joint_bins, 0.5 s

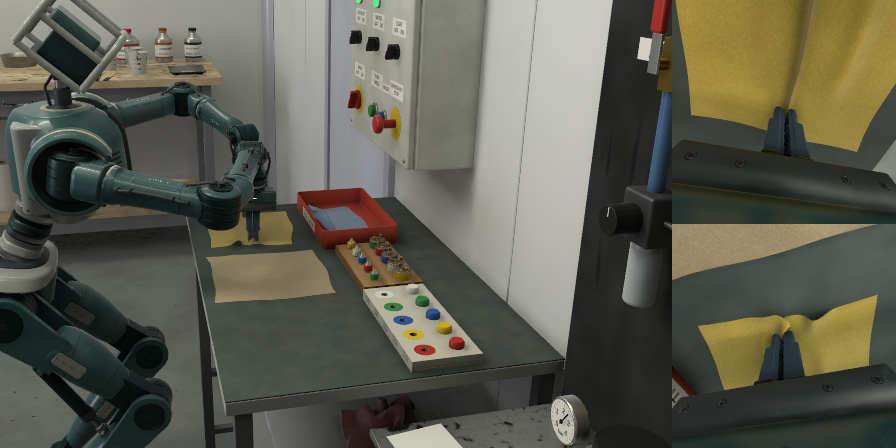R joints 80 25 -81 99 82 -96 -15, 441 -62 14, -1 0 -100, -100 5 1, 3. L joints 98 34 -104 102 -85 79 -27, 452 123 13, 0 0 -100, -100 5 0, 3. Torso joints 247. Base. Camera 197 -1794 679, 24 91 -34, 97 -25 1

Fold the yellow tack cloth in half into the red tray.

128 128 128 128 128 128 128 12 128 128 128 129 127 127 129 12 128 128 128 128
